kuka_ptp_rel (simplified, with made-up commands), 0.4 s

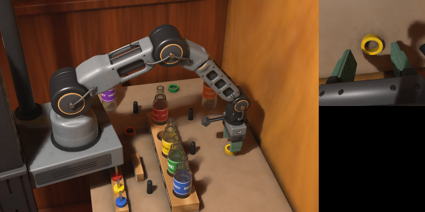R joints 8 62 80 0 39 3, 586 -78 48, 0 0 -100, 19 98 0, 64. Torso joints 554. Base. Camera -97 -1098 1178, 29 72 -63, 93 -37 0

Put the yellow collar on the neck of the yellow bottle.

PTP_REL {A1 -0.11, A2 3.91, A3 -2.24, A4 -0.02, A5 -1.57, A6 0.13}
GRIP(49.9)
